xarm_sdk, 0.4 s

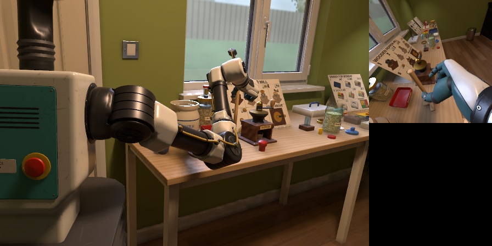R 617 -576 256, 74 11 -66, 14 -99 -1, 31, tips 15 13 124, 15 74 125, 6 43 74, -10 40 66, -21 39 60. Base. Camera -515 -254 461, 96 -7 -28, -6 -100 4
arm.set_servo_cartesian([617.4, -575.7, 255.8, -179.5, -48.4, 7.5])
arm.set_gripper_position(275)
arm.move_thumb(15.2, 12.8, 124.3)
arm.move_index(15.5, 74.3, 125.3)
arm.move_middle(6.0, 43.4, 74.2)
arm.move_ring(-9.8, 40.2, 66.3)
arm.move_little(-21.5, 38.6, 59.8)
base.move(0.0, 0.0, 0.0)

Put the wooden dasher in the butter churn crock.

arm.set_servo_cartesian([619.7, -575.7, 256.2, -180.0, -48.4, 7.5])
arm.set_gripper_position(206)
arm.move_thumb(15.2, 19.7, 124.6)
arm.move_index(15.5, 72.1, 125.3)
arm.move_ring(-9.8, 40.2, 65.2)
arm.move_little(-21.5, 39.6, 59.3)
base.move(0.1, -0.1, 0.0)
